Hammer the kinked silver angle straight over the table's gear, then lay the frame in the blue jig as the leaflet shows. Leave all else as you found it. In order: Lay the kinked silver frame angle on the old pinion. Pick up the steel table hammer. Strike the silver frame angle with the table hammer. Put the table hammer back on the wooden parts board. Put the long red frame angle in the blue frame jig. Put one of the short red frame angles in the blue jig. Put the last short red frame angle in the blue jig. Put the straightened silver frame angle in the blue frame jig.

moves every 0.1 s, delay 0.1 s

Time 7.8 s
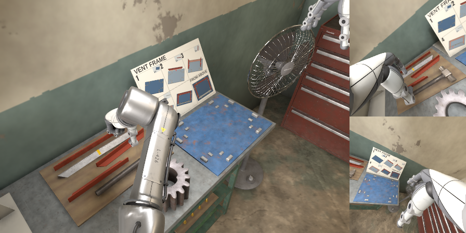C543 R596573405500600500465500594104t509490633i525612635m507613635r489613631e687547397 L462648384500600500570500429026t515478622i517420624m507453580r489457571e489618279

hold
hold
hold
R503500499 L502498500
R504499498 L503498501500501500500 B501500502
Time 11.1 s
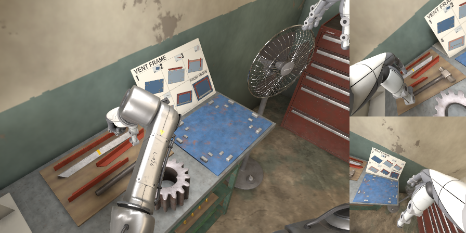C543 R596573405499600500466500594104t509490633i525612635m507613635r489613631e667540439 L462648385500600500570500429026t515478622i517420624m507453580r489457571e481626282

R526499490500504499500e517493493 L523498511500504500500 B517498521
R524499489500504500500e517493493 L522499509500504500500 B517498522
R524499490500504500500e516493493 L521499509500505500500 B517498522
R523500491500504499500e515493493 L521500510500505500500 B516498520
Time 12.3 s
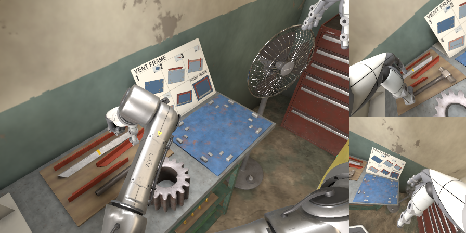C543 R597573405500600500466499594104t509490633i525612635m507613635r489613631e654531451 L462648385499600500570500429026t515478622i517420624m507453580r489457571e475629284

R515499493e510497495 L513499506500503499500 B511499513
R515499493500502499500e509497496 L512498505500503500500 B510498513
R513500495499503499500e507498497 L511499505500502500500 B509499511
R512499496e506498497 L511499505500502500500 B507499510
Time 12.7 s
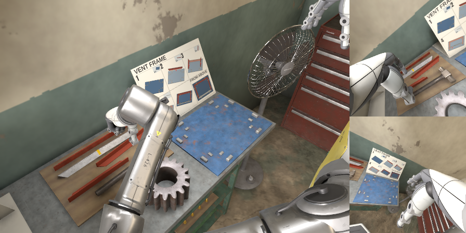C543 R596573405500600500465499594104t509490633i525612635m507613635r489613631e652530453 L462648385500600500570500428026t515478622i517420624m507453580r489457571e474630284

R511499495500501500500e506498497 L510499504 B507499508
R509500495500501500500e505499497 L508499502500502500500 B506499508
R508500497500501500500 L507499502 B505499506
R506499498500501500500 L505499502 B503499505
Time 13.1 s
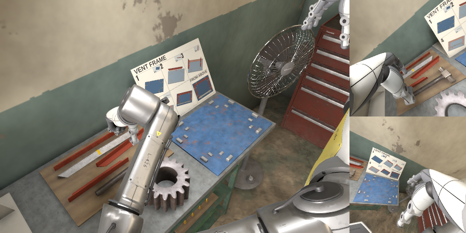C543 R597573405500600500465500594104t509490633i525612635m507613635r489613631e649529454 L462648385500600500570500428026t515478622i517420624m507453580r489457571e473630284

R505499498500501500500 L504499502 B503500503
R504499498 L503499501 B502500502
hold
hold
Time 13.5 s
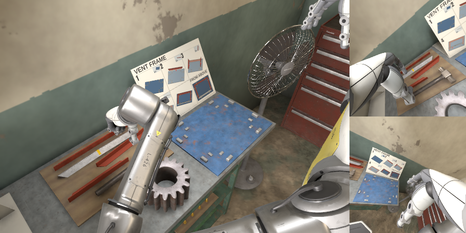C543 R596573406500600500466500594104t509490633i525612635m507613635r489613631e648528455 L462648386500600500570500429026t515478622i517420624m507453580r489457571e472631285

R502500499 L502499499501501500500
hold
L501499499500500500500
hold
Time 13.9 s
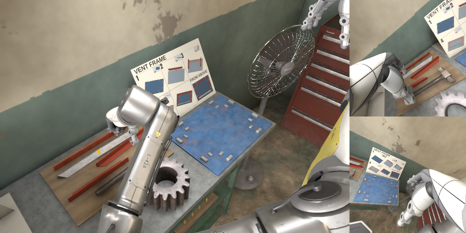C543 R597573405500600500466500594104t509490633i525612635m507613635r489613631e648528455 L462648385500600500570500428026t515478622i517420624m507453580r489457571e472631284

hold
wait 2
R501500499
R500502497497501500500
R498506493492503501500
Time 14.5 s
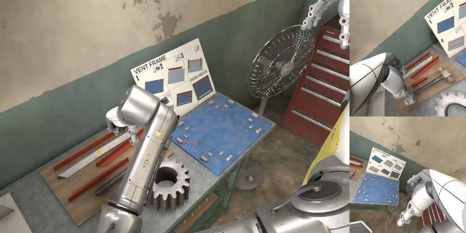C543 R596573405500600499466500594104t509490633i525612635m507613635r489613631e648529455 L462648385500600500570500428026t515478622i517420624m507453580r489457571e472631285

R495510489485506501500
R492512484479510501500
R490513478473514500500
R488513473467519499500e493517516
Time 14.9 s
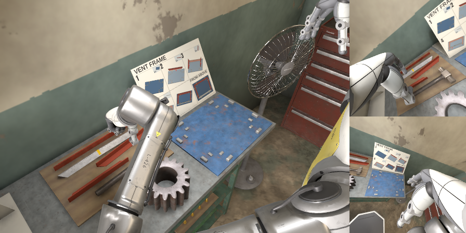C543 R594577400498598480474518595104t509490633i525612635m507613635r489613631e647531457 L462648385500600500570500428026t515478622i517420624m507453580r489457571e472631285

R486509469462525497500e494521518
R481504467457532494500e495524519
R475496468453540490500e497527520
R468488474450547484500e499530521
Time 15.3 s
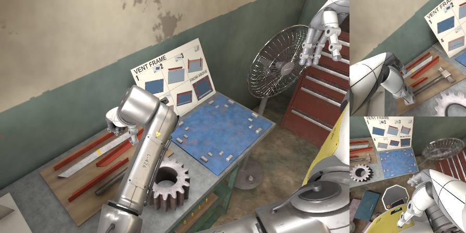C543 R587580386487576436507565576104t509490633i525612635m507613635r489613631e644538464 L462648385500600500570500428026t515478622i517420624m507453580r489457571e472631285

R459482483448552477500e501533521
R449479498446557470500e503536520
R439480516444561462500e506538520
R431488537442563455500e508538518
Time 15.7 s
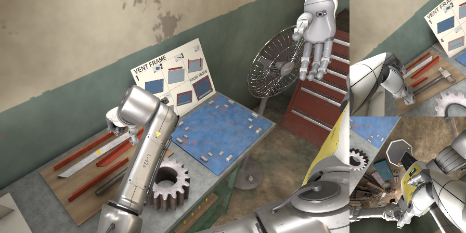C543 R564570379439528426564573475104t509490633i525612635m506613635r489613631e644554473 L462648385500600500570500428026t515478622i517420624m507453580r489457571e472631284

R428502558440563450500e510538515
R429520575439561447500e512538514
R436536583441558450500e510535511
R445546581449553457500
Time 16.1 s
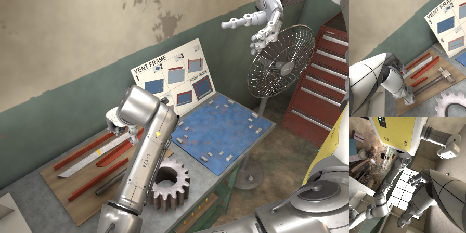C543 R536572401414538465532487406104t509490633i525612635m506613635r489613631e647564478 L462648386500600500570500428026t515478622i517420624m507453580r489457571e472631284

R455551571460548466500
R464552559472542472500
R474555548482536475500e486514506
R484558540488532475500e484514506
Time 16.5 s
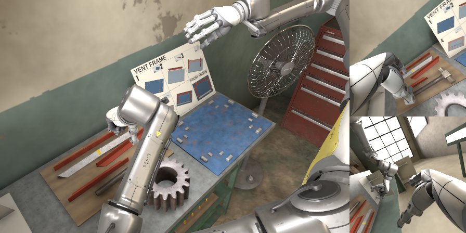C543 R516594432429569489450439438104t509490633i525612635m506613635r489613631e647573481 L462648386500600500570500428026t515478622i517420624m507453580r489457571e472631284

R496562532491528473500e483513505
R506561526493524473500e485510504
R514557520495520474500e486509503
R518552513497517476500e485507502
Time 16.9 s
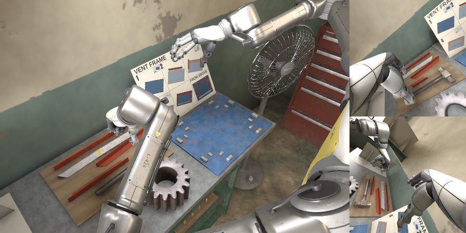C543 R514620448458591499412459475104t509490633i525612635m506613635r489613631e641578483 L462648386500600500570500428026t515478622i517420624m507453580r489457571e472631284

R521545508498513478500e488506502
R520536505499510481500e489506502
R518527502499508484500e489504501
R514519501499505488500e492503501
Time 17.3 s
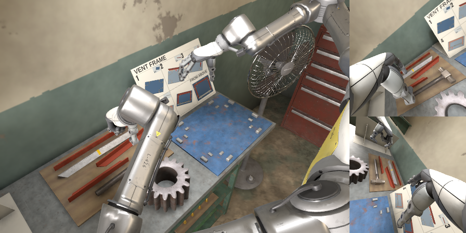C543 R524642453491600500400491497104t509490633i525612635m506613635r489613631e637581483 L462648386500600500570500428026t515478622i517420624m507453580r489457571e472631284

R509510500500503493500
R505504499
hold
R501499499
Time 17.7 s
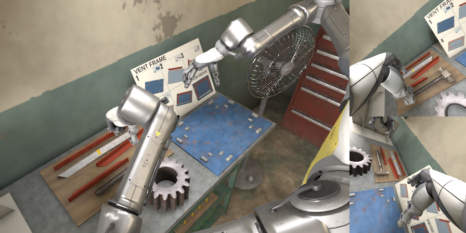C543 R528646453500600500400500501104t509490633i525612635m506613635r489613631e636582484 L462648386500600500570500428026t515478622i517420624m507453580r489457571e472631284

hold
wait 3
R501498498
hold
hold
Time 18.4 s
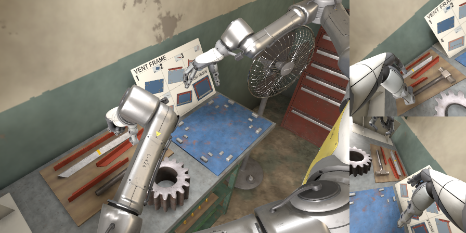C543 R528646453500600500400500501104t509490633i525612635m506613635r489613631e636581484 L462648386500600500570500428026t515478622i517420624m507453580r489457571e472631284

hold
L492505506
L482512513
L478515517
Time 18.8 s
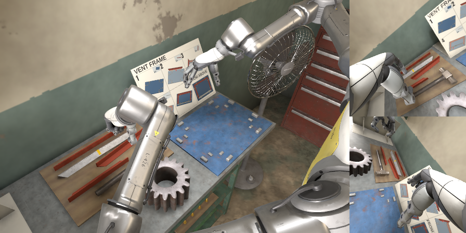C543 R528646453500600500400500501104t509490633i525612635m506613635r489613631e636581484 L458650388500600500570500428026t515478622i517420624m507453580r489457571e473632287

L477516518
L469521524
L461526530
L458529533
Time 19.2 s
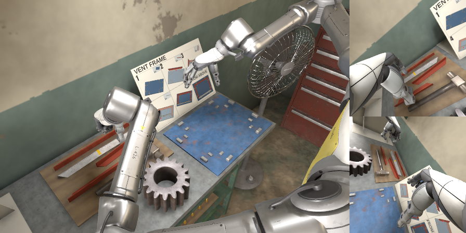C543 R528646453500600500400500501104t509490633i525612635m506613635r489613631e636581484 L447658397501600499570499428026t515478622i517420624m507453580r489457571e473634292

L459531532501499501500
L463532528
L470533523
L478534518
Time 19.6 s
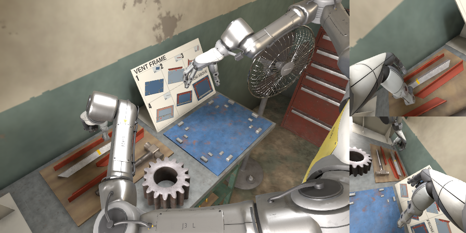C543 R527646453500600500400500501104t509490633i525612635m506613635r489613631e636581484 L431671410502600499570498429026t515478622i517420624m507453580r489457571e474636306

L484536514
L487538511e509511520
L490536509e508509518
L495523505
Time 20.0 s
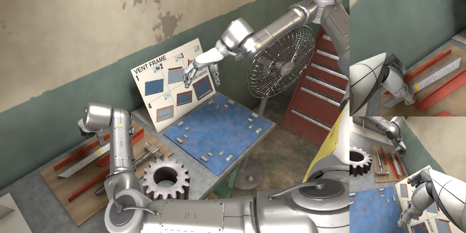C543 R528646453500600500400500501104t509490633i525612635m506613635r489613631e636581483 L424687416501600499570499429026t515478622i517420624m507453580r489457571e478640316

R501499499 L499508501
hold
hold
hold
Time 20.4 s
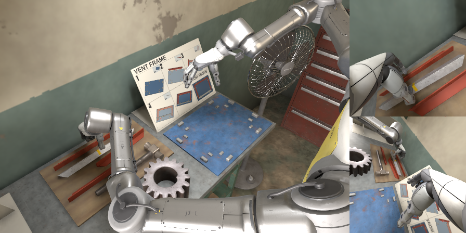C543 R528646453500600500400500501104t509490633i525612635m506613635r489613631e636581483 L423691417500600500570500429026t515478622i517420624m507453580r489457571e479642318

hold
hold
L500499498
hold
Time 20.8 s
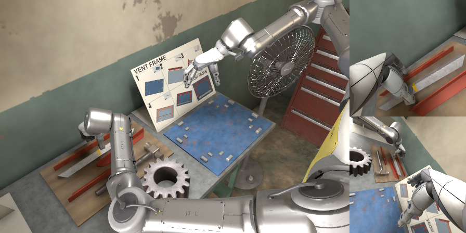C543 R528646453500600500400500501104t509490633i525612635m506613635r489613631e636581483 L423691417500600500570500429026t515478622i517420624m507453580r489457571e479642318

hold
hold
L503511499
L504522498
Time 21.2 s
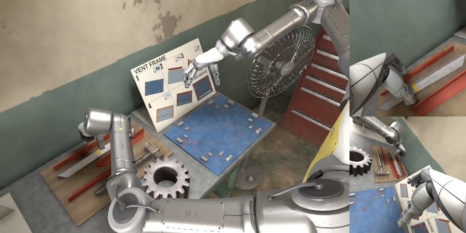C543 R528646453500600500400500501104t509490633i525612635m506613635r489613631e636581483 L423691417500600500570500429026t515478622i517420624m507453580r489457571e479642318

L504523498
L502517499
L501513499
L501509498
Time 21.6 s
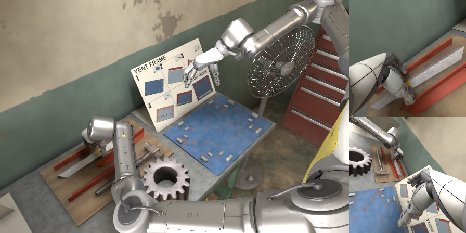C543 R528646453500600500400500501104t509490633i525612635m506613635r489613631e636581483 L424701416500600500570500429026t515478622i517420624m507453580r489457571e481647319

L506504494
L510501490
L508500490
L502500497t500500501
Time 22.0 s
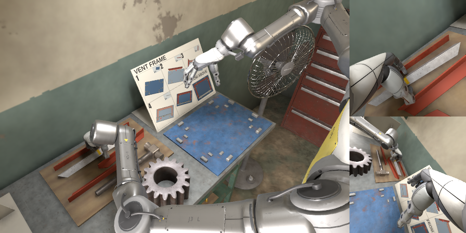C543 R528646453500600500400500501104t509490633i525612635m506613635r489613631e636581483 L426702414500600500570500429025t515478622i517420624m507453580r489457571e482649315

L491500509
L482500518
L486498515
L496499505
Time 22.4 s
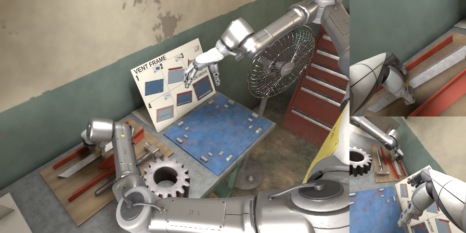C543 R528646453500600500400500501104t509490633i525612635m506613635r489613631e636581483 L421702419500600500570500429025t515478623i517421624m507453580r489457571e482647321

L505502494i500499500
L510505489
L508509491
L503509496
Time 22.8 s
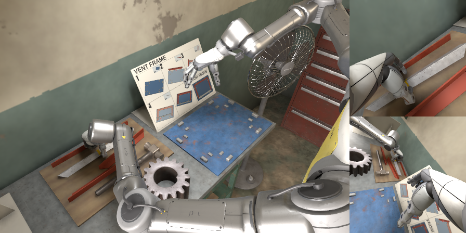C543 R528646453500600500400500501104t509490633i525612635m506613635r489613631e636581483 L423704417500600500570500429025t515478623i517420624m507453580r489457571e482648320

L501506499
L501502499
hold
hold
Lt500498500i500502500
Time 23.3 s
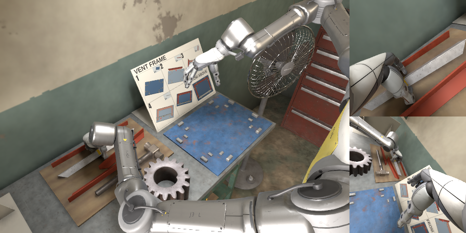C543 R528646453500600500400500501104t509490633i525612635m506613635r489613631e636581483 L423706417500600500570500429025t515478623i517420623m507453580r489457571e483649320

L501499499t501495500i501505500
hold
Lt501495500i501505500
Lt500500499i500505500
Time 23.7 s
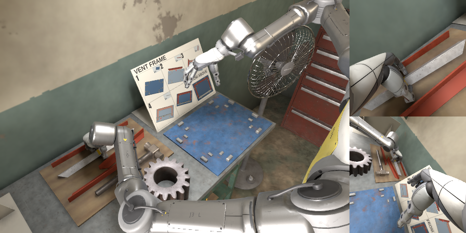C543 R528646453500600500400500501104t509490633i525612635m506613635r489613631e636581483 L423706417500600500570500429019t516474623i518425623m507453580r489457571e483649320

Li500505500
Lt500494498i500505498m500500499r500500499
Lm500500498r500500498
L501499498m500500497r500500498
Lt500495500r500500498
